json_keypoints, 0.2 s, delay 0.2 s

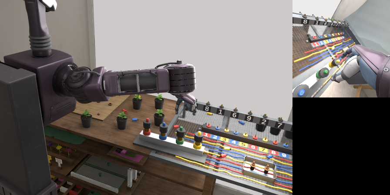R 457 -374 208, 0 0 -100, 51 -86 0, 42, tips 13 2 104, 13 76 106, 5 37 62, -8 34 56, -18 33 50. Base. Camera -483 -734 773, 77 46 -45, 53 -84 5
{"arm": {"points": [456.9, -374.2, 328.2, 441.6, -347.3, 208.2, 473.2, -400.7, 208.3], "thumb": [12.7, 1.9, 104.5], "index": [13.0, 76.4, 105.7], "middle": [5.4, 36.7, 62.4], "ring": [-8.0, 33.9, 55.5], "little": [-18.3, 33.0, 50.4]}, "base": [0.0, 0.0, 0.000]}

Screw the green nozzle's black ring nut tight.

{"arm": {"points": [460.4, -393.2, 372.1, 446.4, -365.2, 252.1, 474.3, -420.9, 252.0], "thumb": [12.7, 2.0, 104.5], "middle": [5.4, 36.1, 62.3], "ring": [-8.0, 33.9, 55.6], "little": [-18.2, 33.0, 50.5]}}
